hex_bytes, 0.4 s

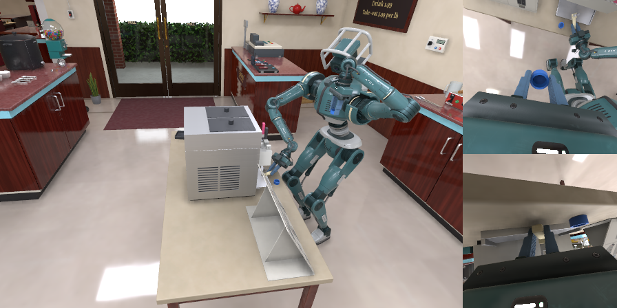R 270 921 1319, -64 61 -47, 60 0 -80, 17. L 492 448 1153, -6 100 0, -15 -1 99, 34. Base. Camera 944, 2 52 86, 100 -3 0

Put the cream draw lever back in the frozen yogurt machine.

7657F17797E081F82CFFF800800800800800800FEF800800800
